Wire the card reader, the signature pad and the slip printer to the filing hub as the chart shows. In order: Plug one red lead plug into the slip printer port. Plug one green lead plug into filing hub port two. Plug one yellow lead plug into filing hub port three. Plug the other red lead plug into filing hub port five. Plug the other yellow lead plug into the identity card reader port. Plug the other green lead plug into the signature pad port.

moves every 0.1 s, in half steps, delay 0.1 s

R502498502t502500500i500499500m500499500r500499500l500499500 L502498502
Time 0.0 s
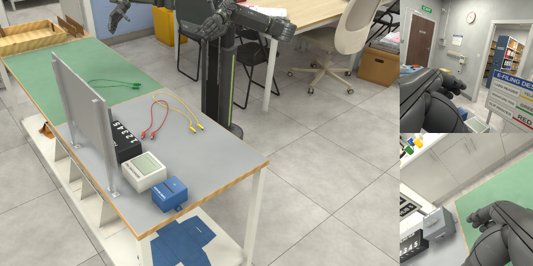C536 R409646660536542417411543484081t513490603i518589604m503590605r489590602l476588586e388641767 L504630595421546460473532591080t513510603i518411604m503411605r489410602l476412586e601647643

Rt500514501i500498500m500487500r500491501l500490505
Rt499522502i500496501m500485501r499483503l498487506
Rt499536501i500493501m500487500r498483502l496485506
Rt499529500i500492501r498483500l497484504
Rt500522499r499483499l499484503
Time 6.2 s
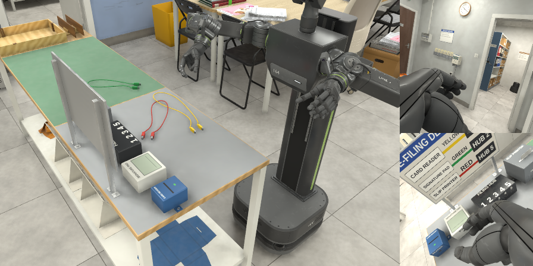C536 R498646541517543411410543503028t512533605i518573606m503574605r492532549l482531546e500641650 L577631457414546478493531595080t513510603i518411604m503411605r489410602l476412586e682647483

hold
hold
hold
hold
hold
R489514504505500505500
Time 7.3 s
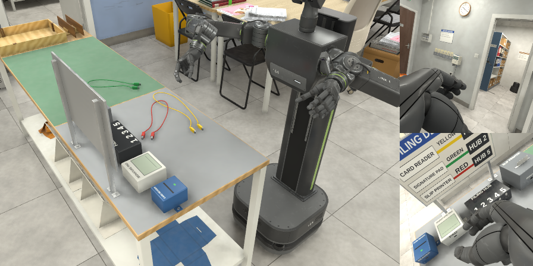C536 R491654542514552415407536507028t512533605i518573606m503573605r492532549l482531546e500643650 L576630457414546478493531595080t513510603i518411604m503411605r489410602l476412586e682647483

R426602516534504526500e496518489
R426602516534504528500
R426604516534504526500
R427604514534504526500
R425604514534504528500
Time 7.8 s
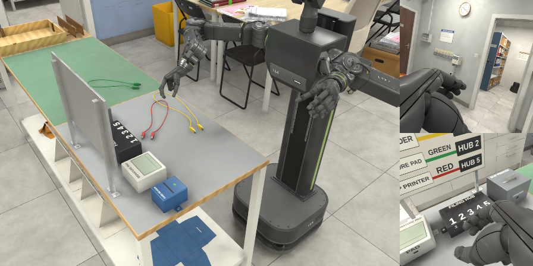C536 R476676545501571430402516515028t512533605i518573606m503573605r492532549l482531546e500648648 L576630457414546478493531595080t513510603i518411604m503411605r489410602l476412586e682648483

R425604514534502528500
R426604516534502528500e496530463
R427602514534502528500e497530459
R429600514532504526500e497528455
R435592512530504525500e498530449
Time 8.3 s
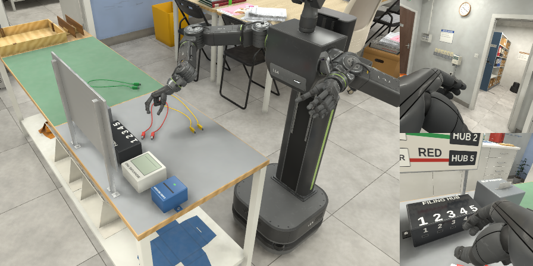C536 R459699548485585450402493517028t512533605i518573606m503573605r492532549l482531546e499654641 L576630457414546478493531595080t513510603i518411604m503411605r489410602l476412586e682647483

R448576510525504520500
R460556508518502515500
R477532506511502510500
R489514504
hold
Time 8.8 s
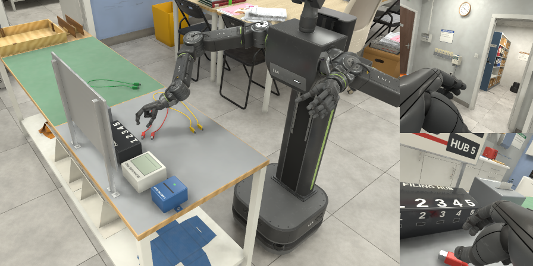C536 R448714550473590465404477516028t512533605i518573606m503573605r492532549l482531546e499660634 L576631457414546478493531595080t513510603i518411604m503411605r489410602l476412586e682648483

hold
hold
R502516502500498500500
R501534504500496500500
R501550506
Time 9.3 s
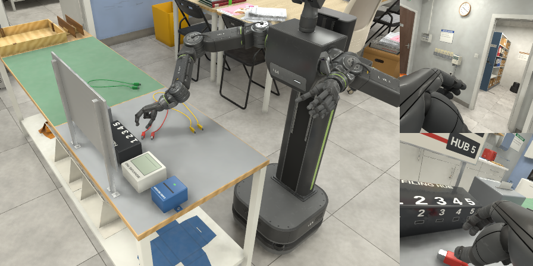C536 R447716551472590466404476516028t512533605i518573606m503573605r492532549l482531546e499660633 L576630457414546478493531595080t513510603i518411604m503411605r489410602l476412586e682648483

R501554506
R501550504
R501540504
R502524502
R502512502
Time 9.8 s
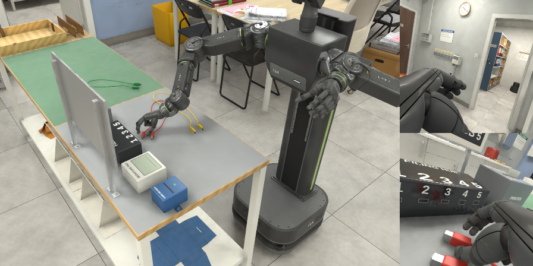C536 R447726551472590465404476515026t513534604i518573606m503573605r492532549l482531546e500665632 L576630457414546478493531595080t513510603i518411604m503411605r489410602l476412586e682648483

Rt499496501
Rt498494500
Rt498493500
Rt497492500
R502502502500498500500t499492502i500488500m500488500
